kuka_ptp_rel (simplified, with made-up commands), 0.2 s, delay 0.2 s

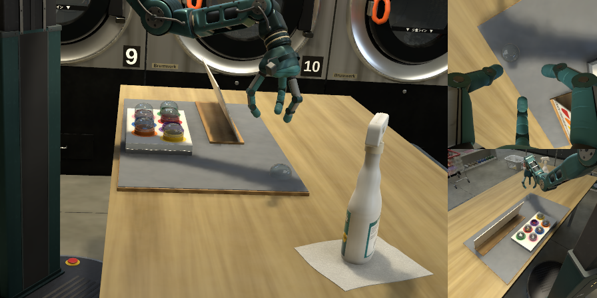R joints -7 41 67 -18 -72 -153, 649 32 167, -1 -1 -100, -94 35 1, 66, tips 0 -41 152, 36 21 152, -35 20 152. Torso joints 736. Base. Camera 1205 -1396 560, -41 86 -31, 89 45 8

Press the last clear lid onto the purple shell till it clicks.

PTP_REL {A1 0.07, A2 1.28, A3 -2.56, A4 0.00, A5 1.29, A6 0.19}
GRIP(65.9)
